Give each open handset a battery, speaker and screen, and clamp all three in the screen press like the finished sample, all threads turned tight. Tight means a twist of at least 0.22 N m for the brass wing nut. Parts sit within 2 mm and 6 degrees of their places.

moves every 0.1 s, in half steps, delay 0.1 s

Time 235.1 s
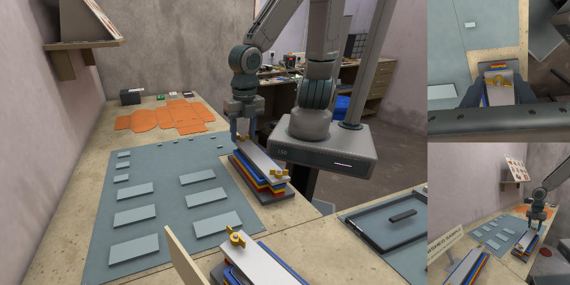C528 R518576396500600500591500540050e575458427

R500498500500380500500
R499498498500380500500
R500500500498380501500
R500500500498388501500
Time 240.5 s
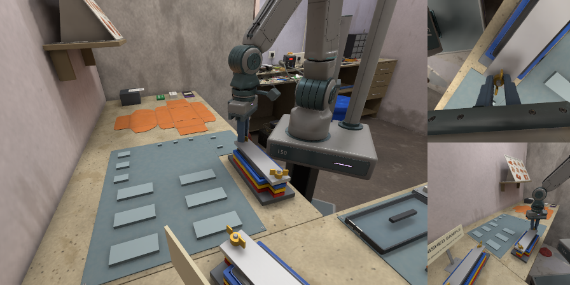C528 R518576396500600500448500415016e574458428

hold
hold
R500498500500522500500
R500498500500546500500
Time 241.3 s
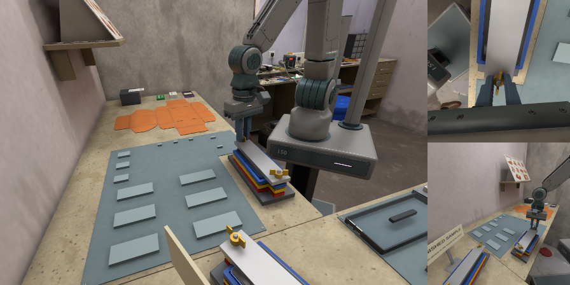C528 R518576396500600500411500454017e574458428

R500500500500576500500
R500500500500554500500
R500500500500528500500
hold
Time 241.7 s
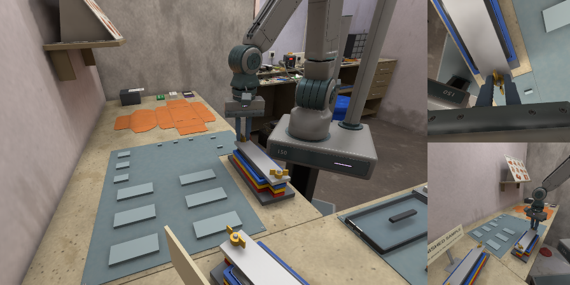C528 R518576396500600500400500500016e574458428

hold
R500500500500500500500
hold
R500500500500504500500
R500500500500520500500
R500500500500540500500
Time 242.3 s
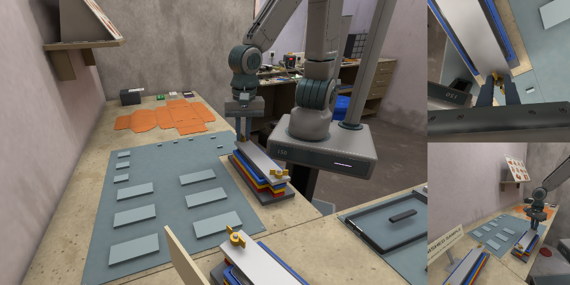C528 R518576396500600500400500504016e574458428

R500500500500548500500
R500500500500544500500
R500500500500526500500
R500500500500514500500
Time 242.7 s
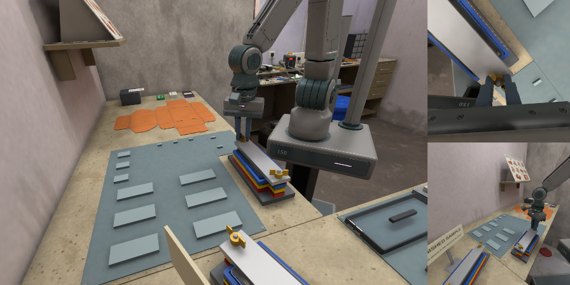C528 R518576396500600500405500531017e574458428

hold
hold
R500500500500510500500
R500500500500512500500
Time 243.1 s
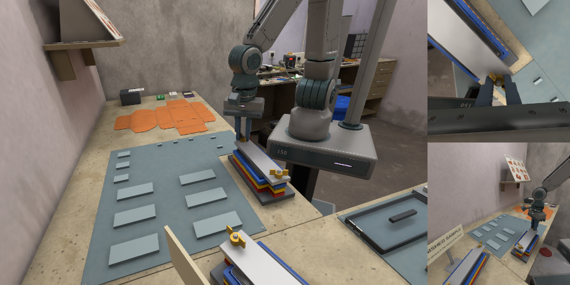C528 R518576396500600500405500532018e574458428

R500500500500512500500
hold
hold
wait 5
R498500501500512500500
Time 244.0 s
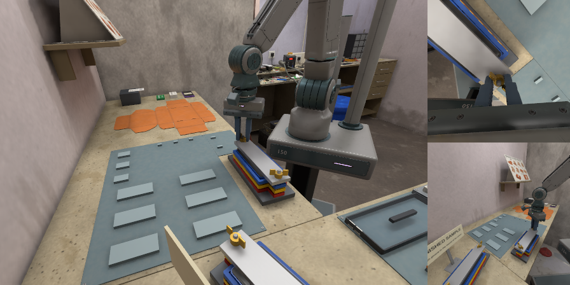C528 R518576396500600500406500535018e574458428

R498500501500514500500
hold
R500500500500510500500
hold
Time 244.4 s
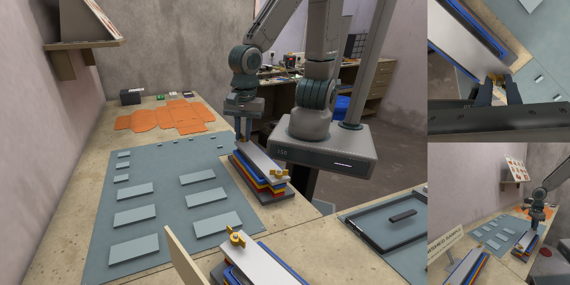C528 R518576396500600500407500538019e574458428

hold
R500500500500512500500
R500500500500514500500
R500500500500514500500
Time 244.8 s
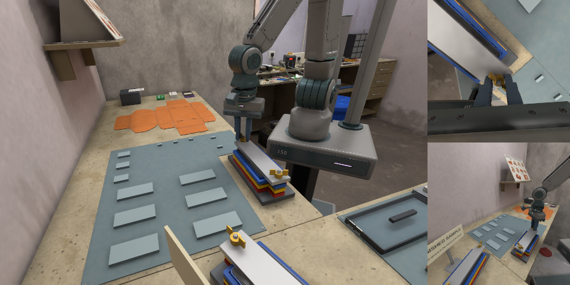C528 R518576396500600500408500540020e574458428

hold
hold
R498500501500512500500
R498500501500514500500
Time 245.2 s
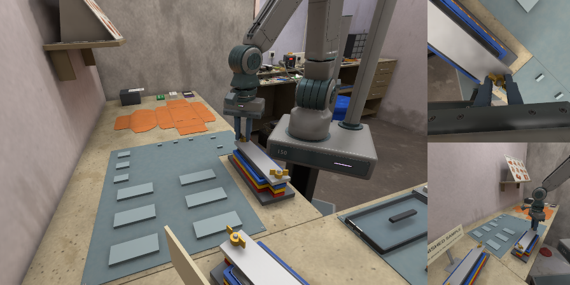C528 R518576396500600500409500541021e574458428

R498500501500514500500
hold
R500500500
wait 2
R500500500500512500500
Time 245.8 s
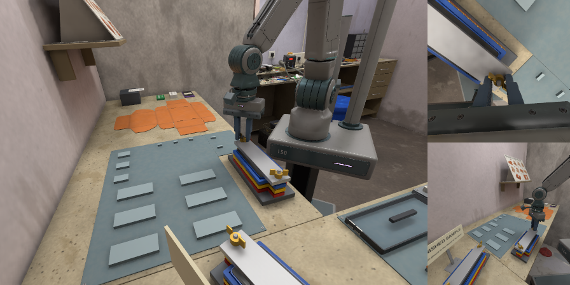C528 R518576396500600500410500544022e574458428

R500500500500516500500
hold
hold
hold
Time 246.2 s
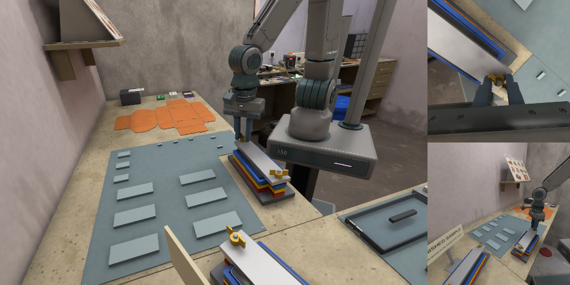C528 R518576396500600500411500546023e574458428

R498500501500514500500
R498500501500518500500
hold
R500500500
hold
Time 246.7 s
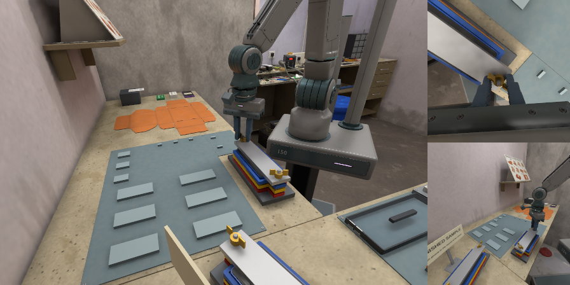C528 R518576396500600500413500549024e574458428

hold
R500500500500514500500
R500500500500518500500
hold
hold
